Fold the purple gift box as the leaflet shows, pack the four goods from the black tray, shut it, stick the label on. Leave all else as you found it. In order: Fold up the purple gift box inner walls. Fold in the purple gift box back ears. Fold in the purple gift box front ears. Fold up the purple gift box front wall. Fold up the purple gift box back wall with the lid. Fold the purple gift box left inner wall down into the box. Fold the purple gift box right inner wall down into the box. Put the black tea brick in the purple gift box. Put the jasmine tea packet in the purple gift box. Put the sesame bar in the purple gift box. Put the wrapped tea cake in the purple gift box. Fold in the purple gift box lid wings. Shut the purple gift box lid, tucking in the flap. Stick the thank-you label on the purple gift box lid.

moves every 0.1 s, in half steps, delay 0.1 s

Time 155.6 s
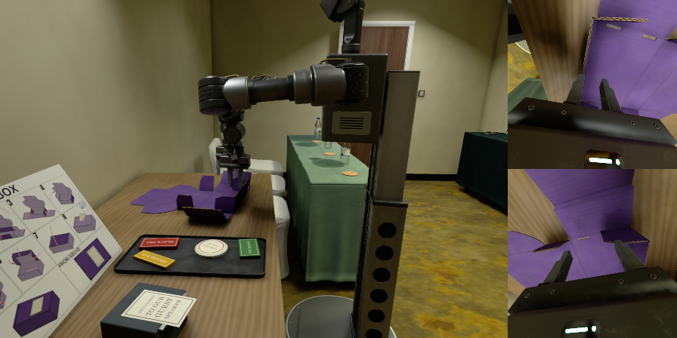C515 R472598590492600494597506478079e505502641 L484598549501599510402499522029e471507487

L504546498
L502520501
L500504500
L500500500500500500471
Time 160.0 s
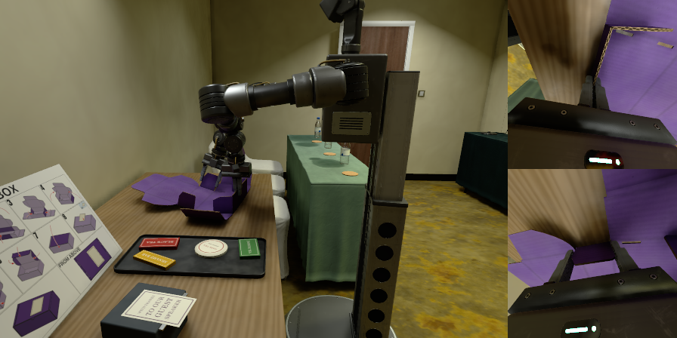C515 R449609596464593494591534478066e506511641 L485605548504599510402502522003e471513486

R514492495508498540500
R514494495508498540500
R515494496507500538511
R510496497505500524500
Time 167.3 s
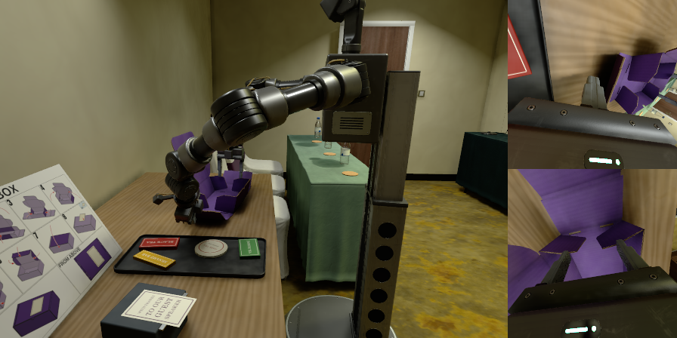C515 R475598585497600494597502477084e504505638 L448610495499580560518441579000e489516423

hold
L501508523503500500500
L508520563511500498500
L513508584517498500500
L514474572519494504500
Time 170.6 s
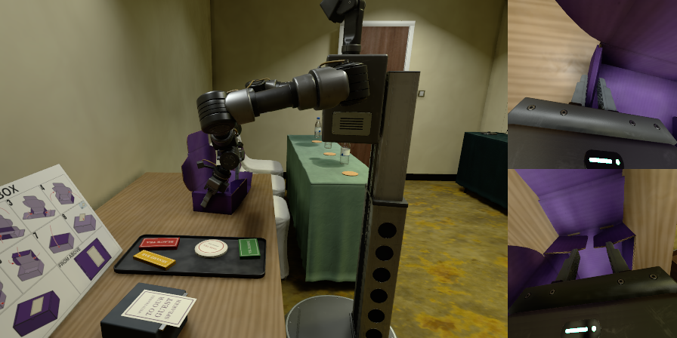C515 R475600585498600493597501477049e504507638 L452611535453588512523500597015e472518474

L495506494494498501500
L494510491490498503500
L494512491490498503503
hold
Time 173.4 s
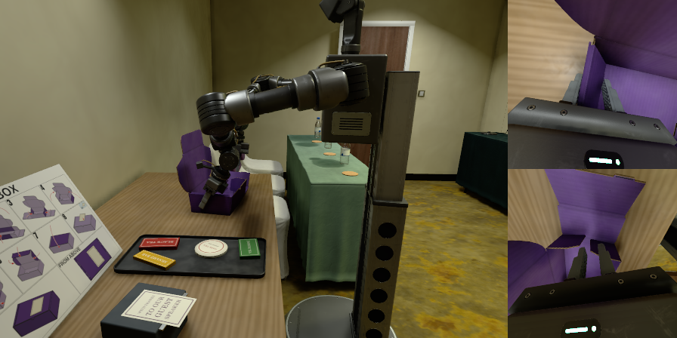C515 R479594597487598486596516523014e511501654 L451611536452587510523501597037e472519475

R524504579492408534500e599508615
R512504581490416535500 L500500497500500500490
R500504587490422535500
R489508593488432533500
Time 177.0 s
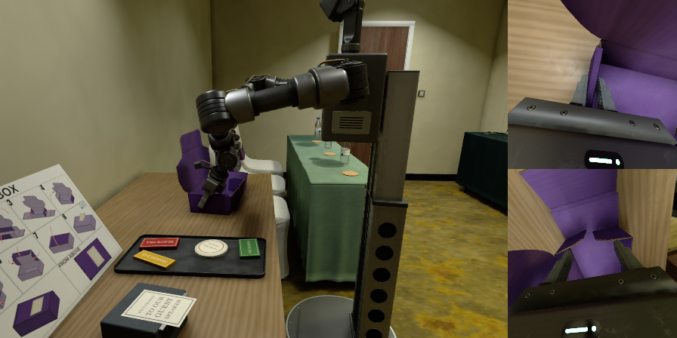C515 R471592589499600493598500479076e505502640 L450611533452587509520501598018e472518473

hold
R496514499
R491528496500498500500
R492536494 L500500500
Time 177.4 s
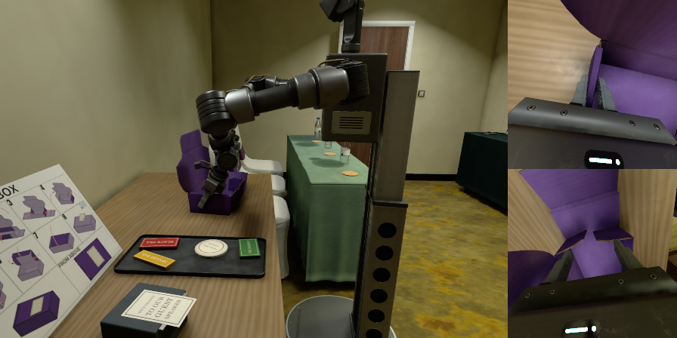C515 R471594589499600493598500479076e505502640 L450611533452587509520501598018e472518473

R494528495
R497522498
R498518499499498502492
R501516498
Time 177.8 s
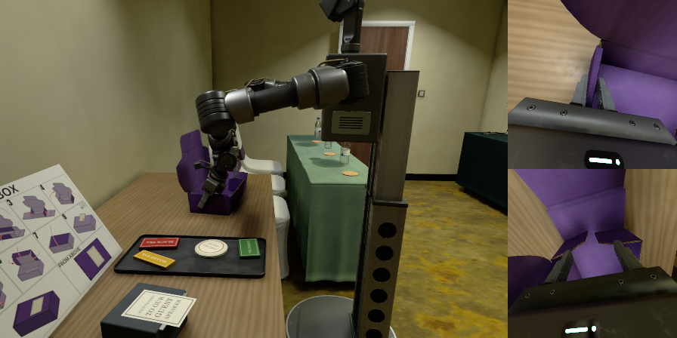C515 R470599588499600493598500480075e504506637 L450611533452587509520501598018e472518473

R500520497500500500482
R499518494 L497502498
L495502496
R499512494 L492500494
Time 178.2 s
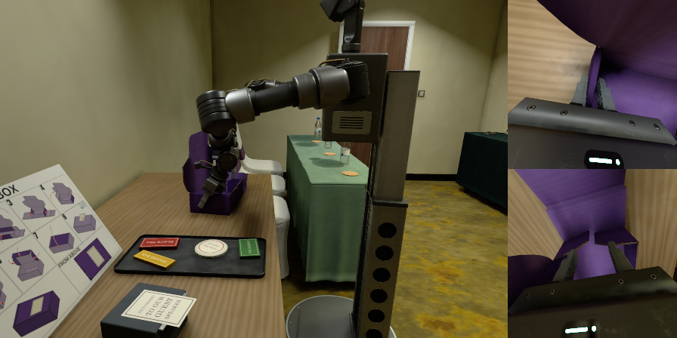C515 R470600587498600493598500480056e504507637 L450611532452587509520501598018e472518473

L492500494501500498500
hold
R500512497 L495502496
hold
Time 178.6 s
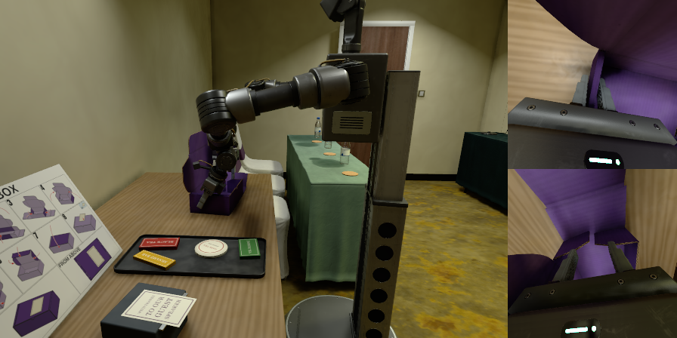C515 R470600587498600494598501480056e504507636 L449611532453588510520500598018e472517472

L497502498500498500490
hold
hold
hold
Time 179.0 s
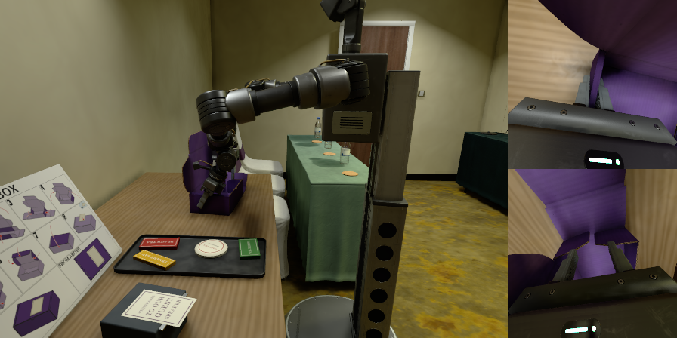C515 R469600586498600493598501480056e504507636 L449611531453588510519500598010e472518471

L497502498497500500500
L496506492490500503500
L494512488482500504503
L494518488
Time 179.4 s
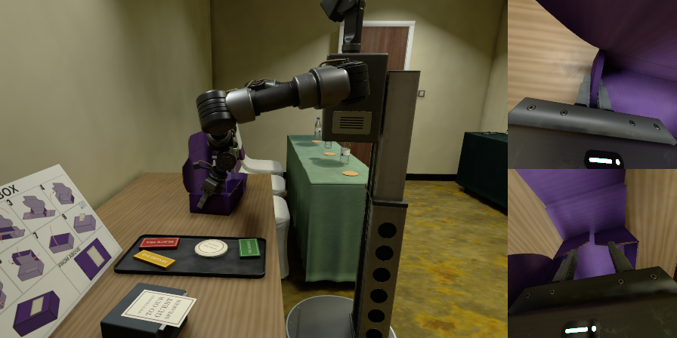C515 R469600586498600493598501480056e504507636 L449611531452588508520502598010e472518472

L495526489489500502500
L497524490
L497528490
L496532492
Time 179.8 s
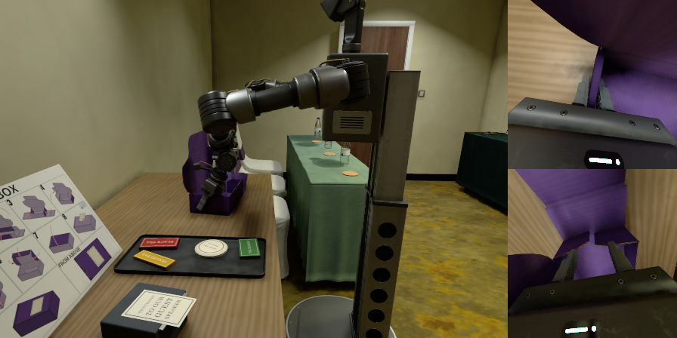C515 R469600586498600493598501480056e504507636 L449613531452588503520507598014e472518476

L496534492498498503500
hold
L494530491
L494530491498500506497
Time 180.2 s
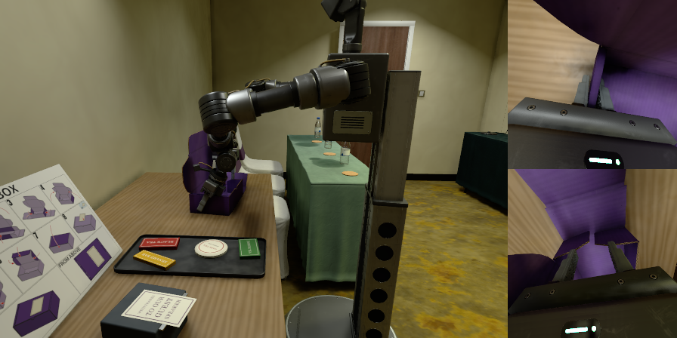C515 R469600586498600493598501480056e504507636 L449614531454589503520507598014e472519476

hold
hold
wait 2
L492528491498500509496
L493526492498500509508
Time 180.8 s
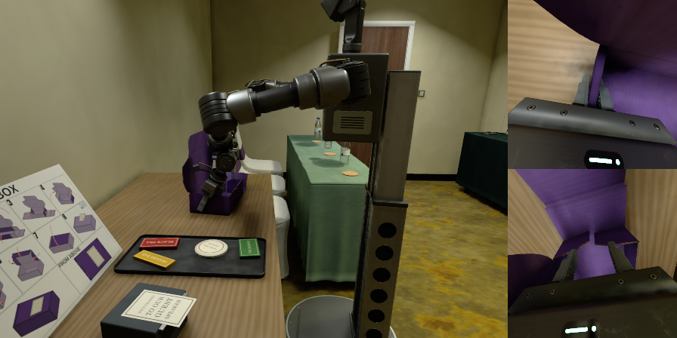C515 R470600586498600493598501480056e504507636 L449614531455589503520507598013e472519476

hold
hold
L493526492498500509513
hold
L492526494
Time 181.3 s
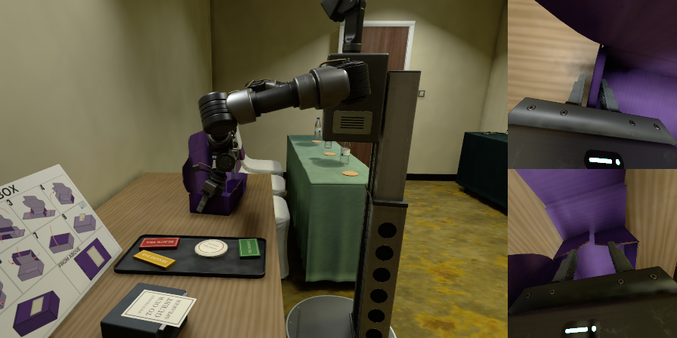C515 R470600586498600493598501480056e504507636 L449614530455589502520508598026e472519477

hold
L492524494502500511510
L492514497505500511500
L494502498507500510500
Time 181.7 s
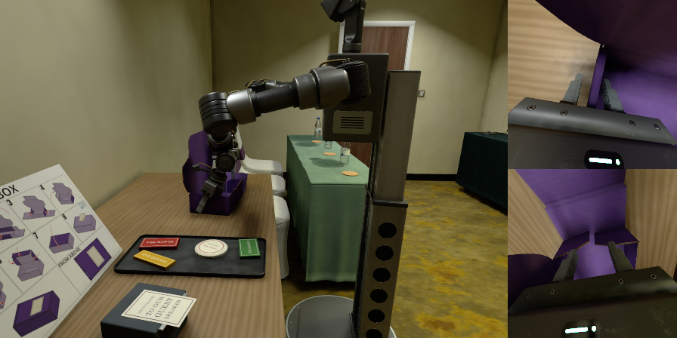C515 R470600586498600493598501480056e504507636 L449614530455589501519508598036e472519477

L494492501508502509500
L496486502510502507500
L499488512511502505500
L501494518510500503500
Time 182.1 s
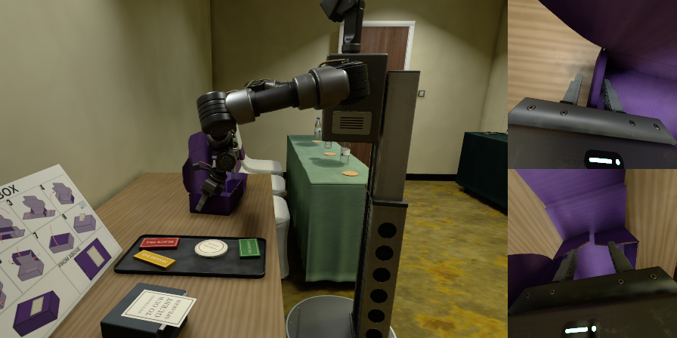C515 R469600586498600493598500480056e504507636 L449612530453588506519504598036e472518474

L501498516507500500500
hold
hold
hold
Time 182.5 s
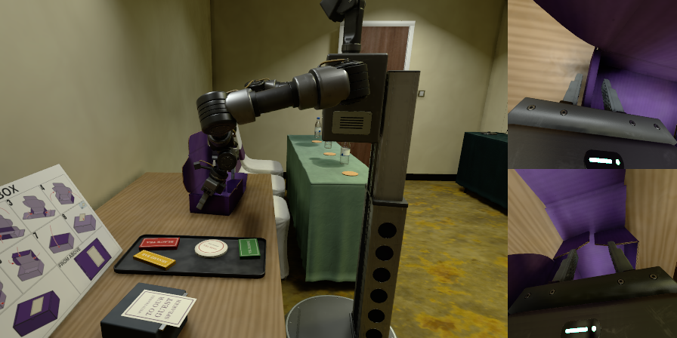C515 R469600586498600493598500480056e504507636 L449611533452587509519500598036e472518473

hold
L499504502
L496506502
hold
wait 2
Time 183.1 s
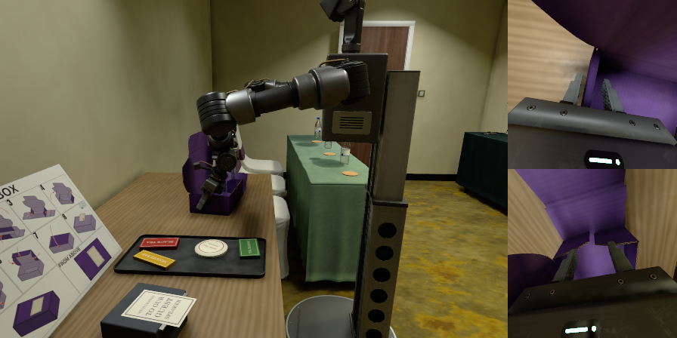C515 R469600586498600493598500480056e504507636 L449611533452587509519500598036e472519473

L498504493500500500491
L497504488500500500470
L497504488
hold
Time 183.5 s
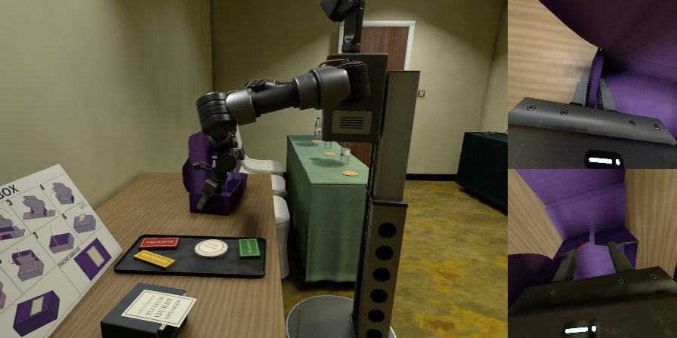C515 R469600586498600493598500480056e504507636 L449612531452587509519500598011e472519472

hold
hold
R500504500 L498508499498500499496
R500492500 L498512499
R500474503500498500500 L498514499
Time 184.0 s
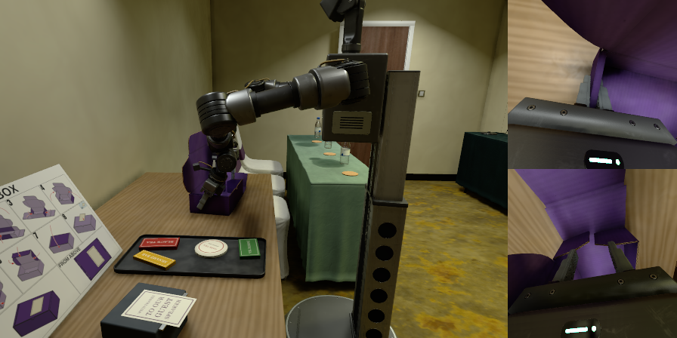C515 R470600586498600493598500480057e504507636 L449612531452587510520500598009e472519471

R500458507498492503460
R505466526496466512460
R516482546495438521460
R523498564494418528460e550482604
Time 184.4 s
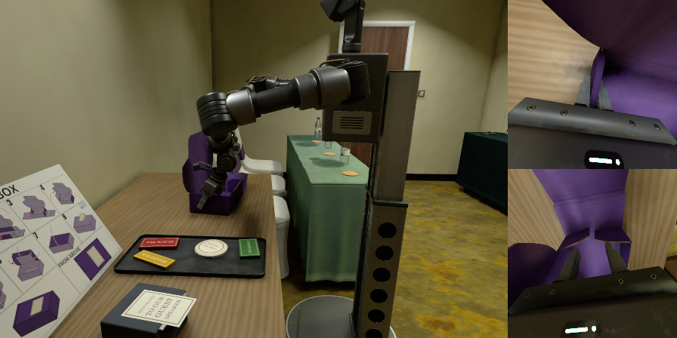C515 R471594589494599491600505494039e505503640 L449612531452587510520500598009e472519471

R525502571492408531468e566490616
R526506573491404533500e578498617
R522506575490406535500e591502616
R512508581490412535500
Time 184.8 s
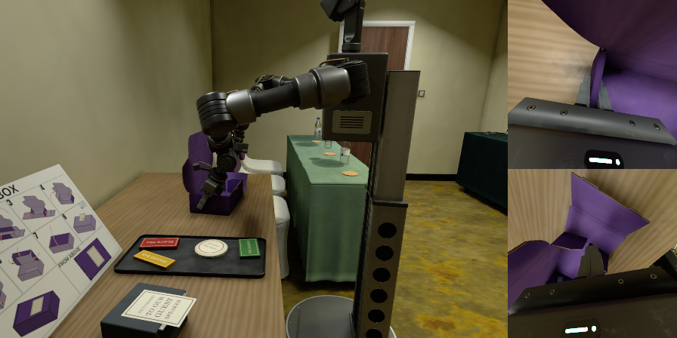C515 R476594603482596479581527552000e517501662 L449612531452587510520500598009e472519471

R499506586488420533500
R485508591486430532500
R478514591485440531500
R475528571485456527500
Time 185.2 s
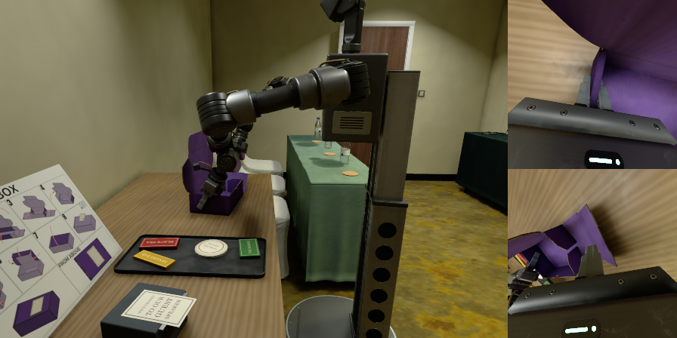C515 R476595620477589460538546580000e534503679 L449612531452587510520500598009e472519471

R480546545486470519500
R486570512487484511500
R492578494488494506500
R495556489
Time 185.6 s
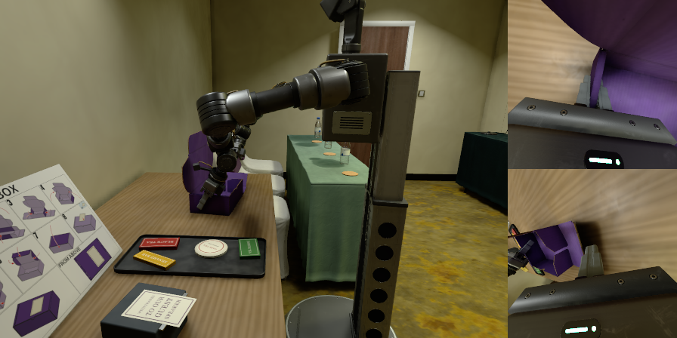C515 R473603628476582448517556581000e539510682 L449612531452587510520500598009e472519471

R498524496
R497504498
hold
hold
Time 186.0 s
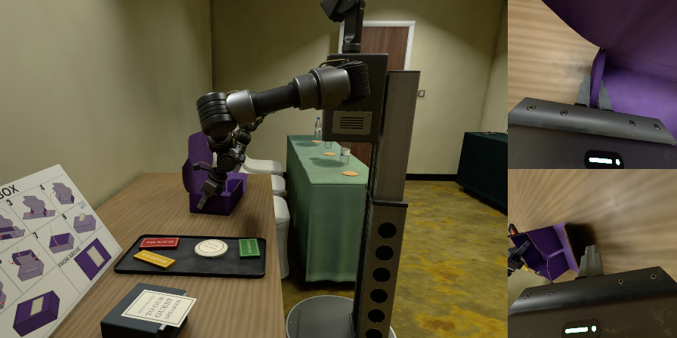C515 R473610627475580445516559579000e539516680 L449612531452587510520500598009e472519471

hold
hold
R496502499
R493502500
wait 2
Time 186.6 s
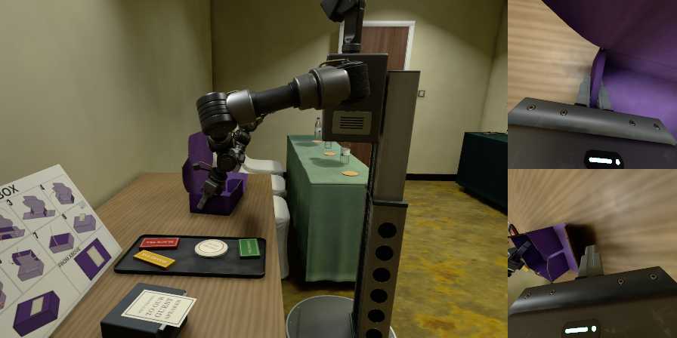C515 R472610626475580446516559579000e538516680 L449612531452587510520500598009e472519471

hold
L497514498500500500516
hold
hold
L497508500500498500500
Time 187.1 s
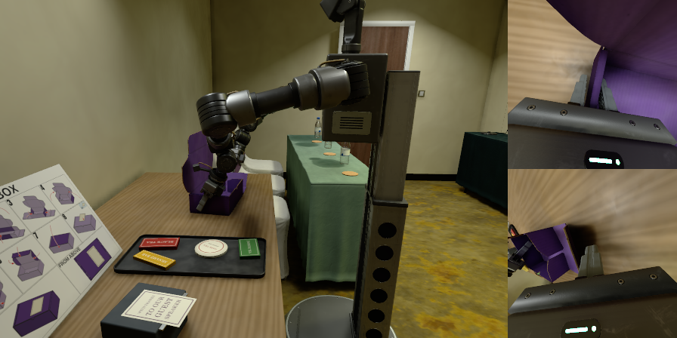C515 R472610626475580446516559579000e538516680 L449613531453588510520500598025e472519471

hold
R500502500
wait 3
L496504499500500503481
R496502495
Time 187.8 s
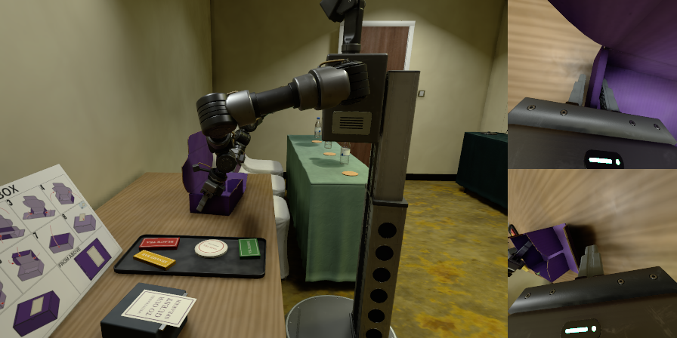C515 R472610626475580446516559579000e538516680 L449613531454588509519500598025e472519471

R494510471497500500500 L496508499
R489520445e473518475 L496512499
R484528427494498501500 L496514499
R482524427
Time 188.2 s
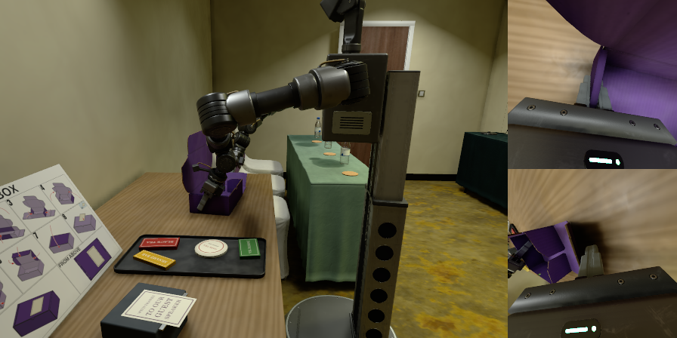C515 R471612620475579444516560578000e536518678 L449613531454588509519500598009e472519471

R487508446492502504500 L496514499500500503496
R490484466488506509500
R494470478487508511500
R494466478487508511500
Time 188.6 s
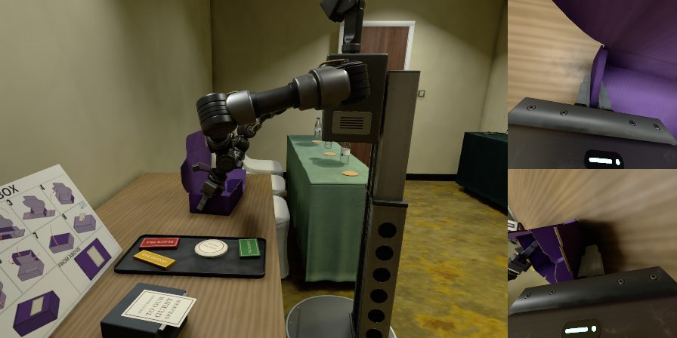C515 R469613610471575440515565574000e534522675 L449613531454588509519500598009e472519471

R492460474489510512500
R491458468493512512522
R490462466498512513500
R490470466501510513540
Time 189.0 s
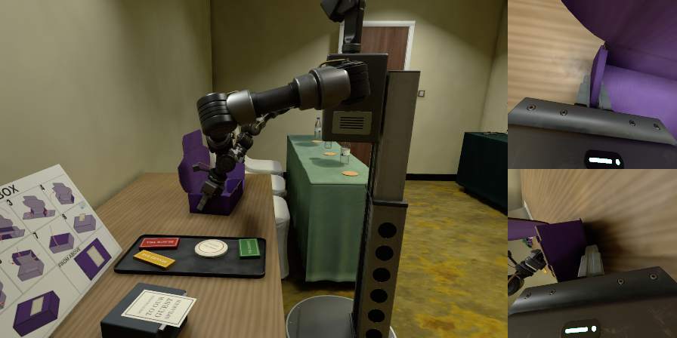C515 R468605605460569439514570570004e538522678 L449613531454588509519500598009e472519471

R490480466500508510535
R490484463500508507540
R489488457500504503500e479498485
R490492453502502501513
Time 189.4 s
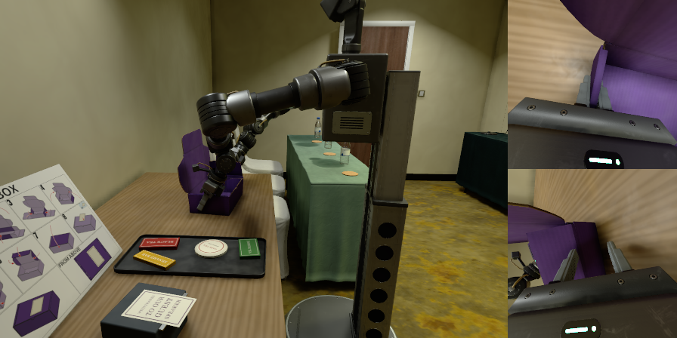C515 R467600599452566442514571569062e538523678 L449613531454588510519499598009e473519470

R486496448
R488504449501500498492
R488510449507498498500
R490518453518500496500
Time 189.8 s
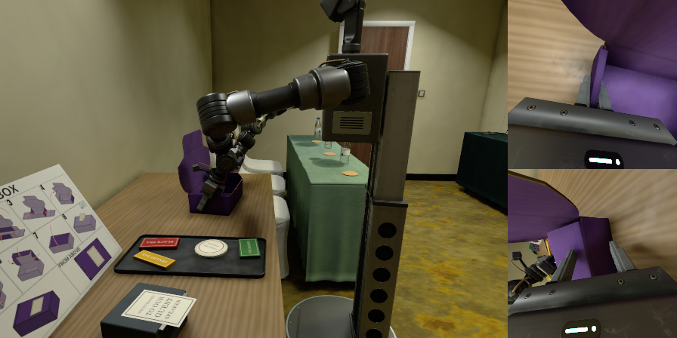C515 R465599589452566443514570570059e533524674 L449613531454588509519500598009e472519471

R488524462545502493500
R489528475569504491497
R487530488578504495500e391446368
R485534497574504500496e405462356
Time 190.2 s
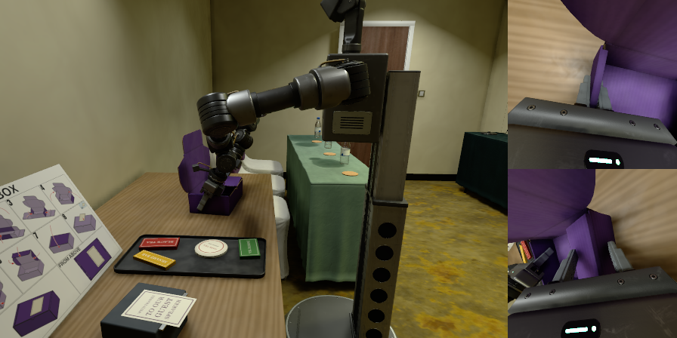C515 R463603583455583467517545588057e520520661 L449613531453588509519500598009e473519471

R482536504564504505500
R481534506551504505490
R483528510538502503500
R486520509524502501490
